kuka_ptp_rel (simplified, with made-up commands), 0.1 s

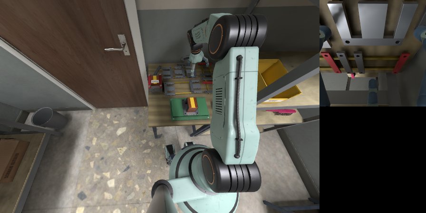R joints 6 44 74 -21 55 41, 583 -144 897, -2 -31 -95, 82 -54 16, 136, tips 0 -76 146, 66 38 146, -65 38 146. Torso joints 265. Base. Camera 33 202 1492, 42 -6 -91, -13 -99 0

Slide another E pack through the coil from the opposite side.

PTP_REL {A1 0.20, A2 0.47, A3 0.08, A4 -0.12, A5 -0.58, A6 0.04}
